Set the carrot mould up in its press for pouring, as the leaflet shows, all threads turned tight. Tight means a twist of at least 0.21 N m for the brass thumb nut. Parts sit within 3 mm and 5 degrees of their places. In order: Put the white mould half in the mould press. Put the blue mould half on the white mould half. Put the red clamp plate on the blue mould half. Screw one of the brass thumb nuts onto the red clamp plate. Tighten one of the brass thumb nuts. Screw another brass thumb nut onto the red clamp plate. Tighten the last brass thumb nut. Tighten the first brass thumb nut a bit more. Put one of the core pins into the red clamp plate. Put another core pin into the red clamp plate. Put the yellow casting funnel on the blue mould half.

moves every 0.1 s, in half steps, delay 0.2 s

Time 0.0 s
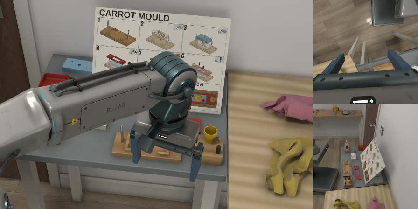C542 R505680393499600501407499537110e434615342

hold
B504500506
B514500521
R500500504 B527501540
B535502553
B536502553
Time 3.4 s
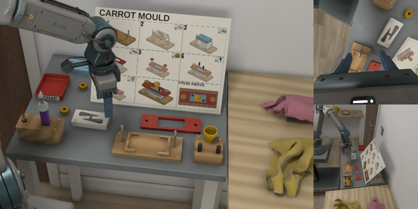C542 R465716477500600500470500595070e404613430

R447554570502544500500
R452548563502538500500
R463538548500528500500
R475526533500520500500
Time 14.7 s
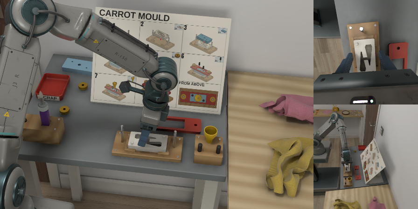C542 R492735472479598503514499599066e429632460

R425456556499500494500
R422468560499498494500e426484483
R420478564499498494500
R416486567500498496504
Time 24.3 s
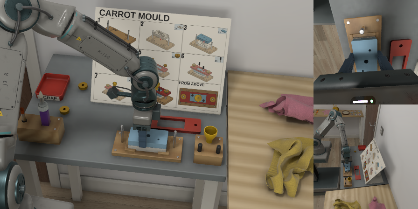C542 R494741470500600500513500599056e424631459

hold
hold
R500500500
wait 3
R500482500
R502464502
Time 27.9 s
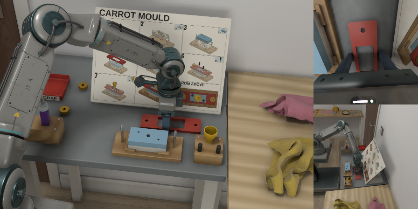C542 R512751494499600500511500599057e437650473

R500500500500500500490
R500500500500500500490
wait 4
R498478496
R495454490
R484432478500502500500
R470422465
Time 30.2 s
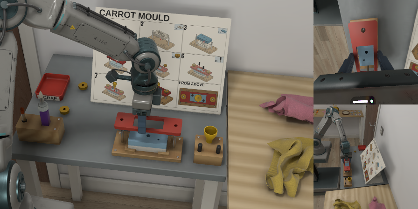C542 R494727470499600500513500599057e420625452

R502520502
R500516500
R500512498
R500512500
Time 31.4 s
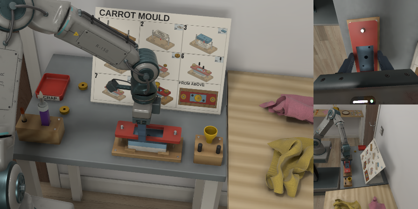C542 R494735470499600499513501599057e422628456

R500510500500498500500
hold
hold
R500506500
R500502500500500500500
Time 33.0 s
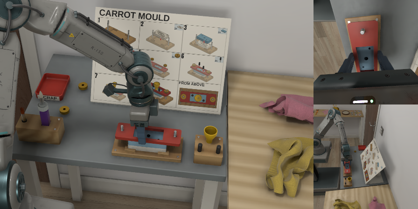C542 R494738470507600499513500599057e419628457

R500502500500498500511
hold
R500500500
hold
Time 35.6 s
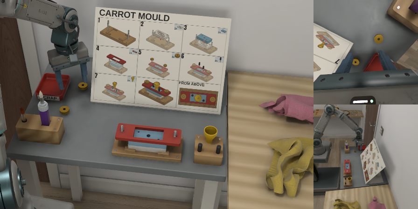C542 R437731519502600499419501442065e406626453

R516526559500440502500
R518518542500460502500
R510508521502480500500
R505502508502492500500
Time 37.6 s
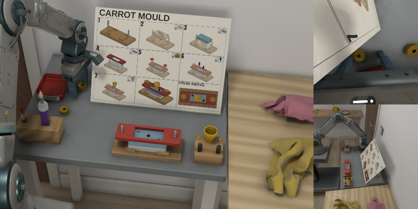C542 R440750532500600500462500407065e414638467

R500500500500500500473
hold
hold
R500476496
R499452490500496500500
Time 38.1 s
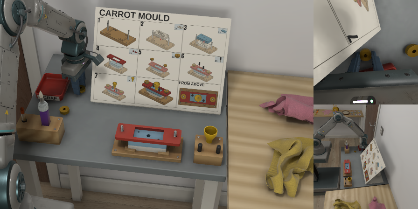C542 R440750532500600500462500407027e414638467

R497432472500490500500
R501428454500484500500
R518430436500482500500
R537440426498480502500
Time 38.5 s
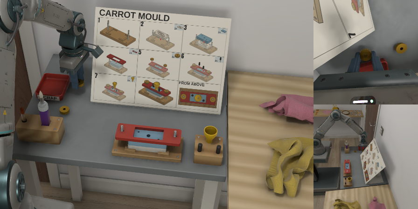C542 R440739528500600500467500406027e414633462

R559454426498480502500
R575466426498482500500e527468449
R585474429498482500500e528476459
R588480433498484500500
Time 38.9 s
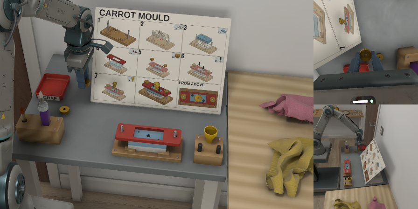C542 R449728513499600501482500402027e418621447

R592484437500486500500
R592488437500486500500
R594490436500486498500
R594492436498488498500
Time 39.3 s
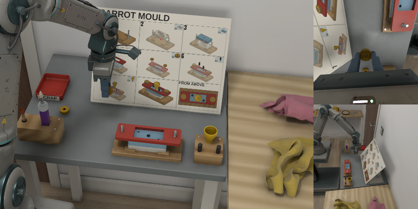C542 R471723497499600501495500400027e427616437

R594490438498488500500
R594492438500488500500
R594494438500490500500
R595494440500490500500e536508498
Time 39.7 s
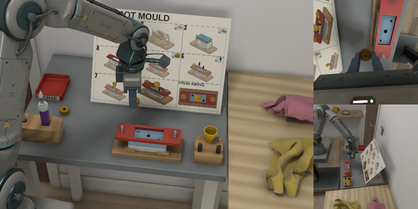C542 R488722485499600500503500400027e433616434

R589494445500490498500
R579496450500490498500
R559496462
R538498476500496500500
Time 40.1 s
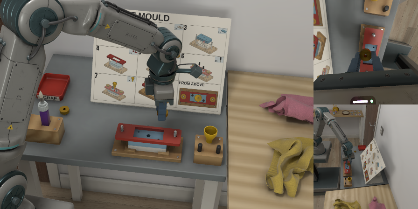C542 R510720471499600501512501401027e443618433

R519500488
R511498493
hold
hold
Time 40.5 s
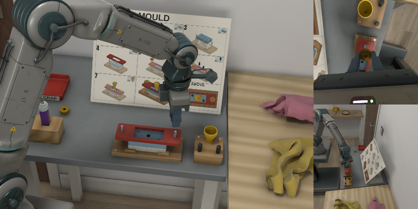C542 R515720467499600501514501401027e447619432

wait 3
R498500500
hold
hold
R500500500
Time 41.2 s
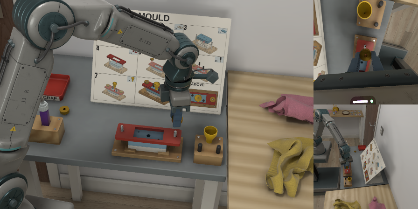C542 R515720467499600501513501401027e447619432

hold
R500502500
R500516500
R498530502
R498538502502500498500
R498536502
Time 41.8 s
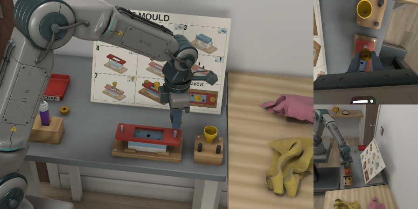C542 R515723467499600501513501401027e447619433

R498530500
R500524500
R500520500e512506499
R500518500e514504497
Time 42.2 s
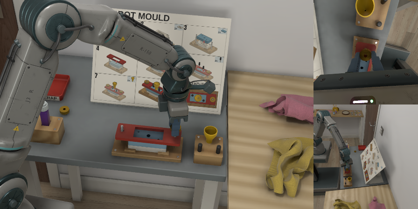C542 R515730468500600501513501401027e449621435

R500516500
R500512500
R500508500
hold
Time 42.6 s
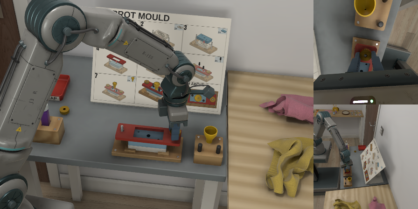C542 R515734468500600501513501401027e451622435

hold
R500504502500546500500
R500504504500594500500
R500502504500616500500
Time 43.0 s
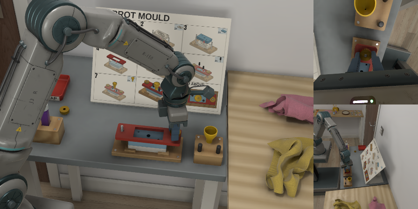C542 R515734468500600501510501400027e452622435

R502502504500618500500
R502502502500616500500e478516538
R502502502502616500500
R502502502500618498500
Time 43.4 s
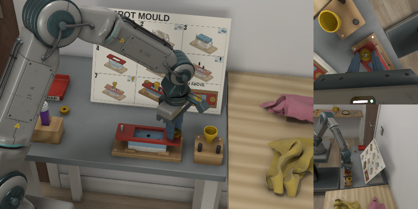C542 R515734469500600500425500433027e447625443

R502502500500618498500
R502502500500618500500e482520540
R502502498500618500500
R502502498500616500500
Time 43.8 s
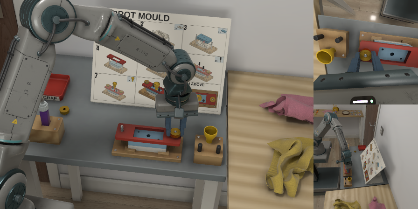C542 R516734469500600499400500503027e445628448

R500502496500616500500e482526538
R498502496500618500500
R498500496500618500500
R496500496500616500500e481530536
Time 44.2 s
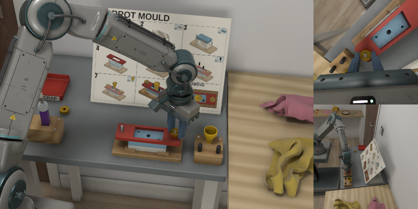C542 R517734468499600499446500584027e440634458

R496500496500616500500
R494500497500616500500
R492500497500616500500e481534534
R492500497500616500500e479536536
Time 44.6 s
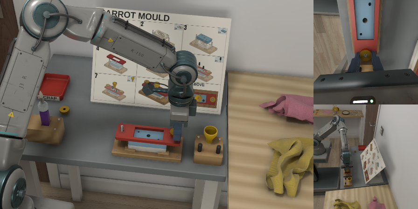C542 R518734467498600500528501596027e437640465

R490500499500618500500e481536532
R490500499500618500500e483534530
R490500501500616500500e483536528
R488500503502616500500e483536528
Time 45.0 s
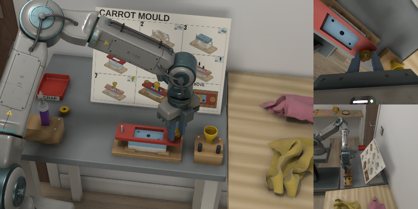C542 R517734467498600501587501550027e435646470

R488500503502616500500e483538528
R488500505500616500500e482538526
R490500505500616500500e484538524
R491500507500616500500e486538521
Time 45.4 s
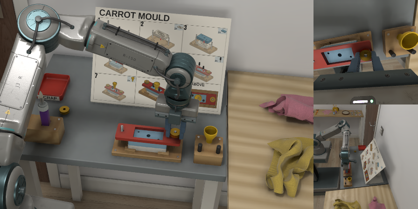C542 R516735466499600502590501457027e431655477

R491500507500616500500e486538519
R491500507500616500500e488538519
R493500507500608500500e490536517
R493500507500570500500e493522511
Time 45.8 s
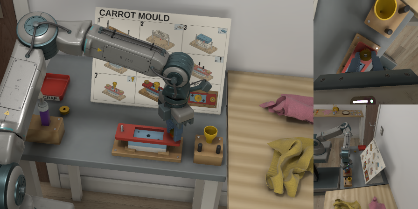C542 R516735467500600501537501407027e429661481

Re494510505
hold
hold
R492500505502500502512
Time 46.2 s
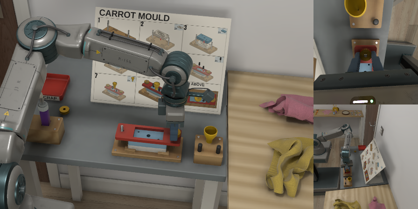C542 R516735467501600501496501400027e428666483

hold
hold
hold
R502500498500492500500
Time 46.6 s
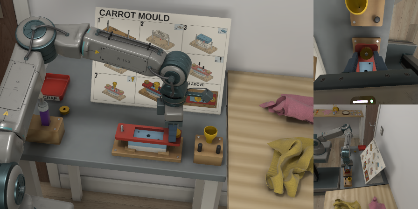C542 R515735468501600501496501400039e428666483

R506500497500454500500
R510500497500412500500e513474487
R510498495500392500500e515470484
R508498497500388500500e512468483
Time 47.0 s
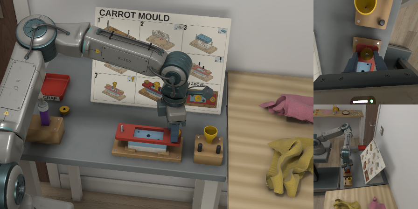C542 R516735468500600502529502404039e429663482

R504498498498388500500e512466481
R500500500500388500500
R498500502500386500500e508464479
R498500500500386500500
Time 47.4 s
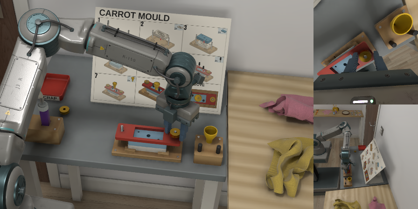C542 R517735467499600502585502448039e431658479

R500500500500388500500e510466477
R500498500500388500500
R500498500498388500500
R500500500498388500500e512468475
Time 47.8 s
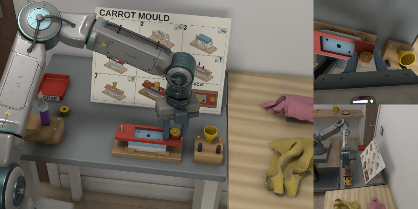C542 R517735467498600502596501529039e433650474

R500500498500388502500
R500500500500388502500e513470471
R502498498500388500500
R500500500500388500500
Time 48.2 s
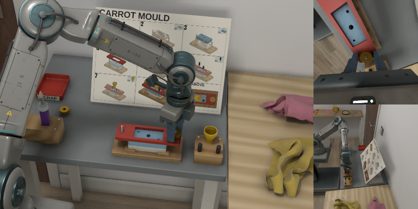C542 R516734467498600500533501594039e436641466

R500500498500388500500e515470468
R500500500500388500500
R500500500498388500500
R500500500498388500500e515476468
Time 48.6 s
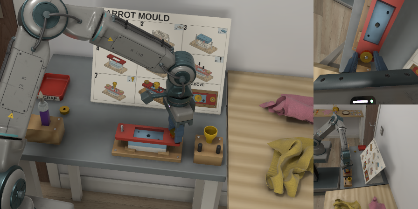C542 R516735467498600499452500588039e440634459

R500500500500388500500
R500500500500388500500
R502498498500388500500e517482468
R500498500500388500500
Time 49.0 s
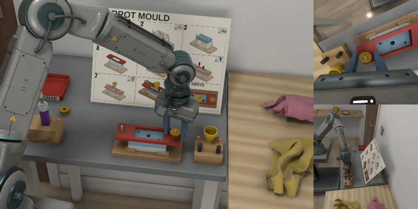C542 R516735467500600499403500523039e443629451

R500500502498388500500
R500500500498388500500
R500500500500388500500
R500500500500388500500e517490470
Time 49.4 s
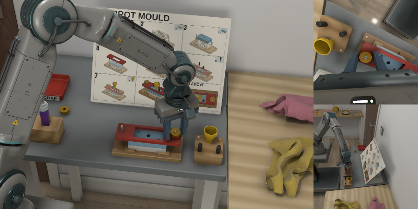C542 R516734468501600499418500443039e447625444

R500500500500388500500
R500500502500396500461
R500500500500434500500
hold
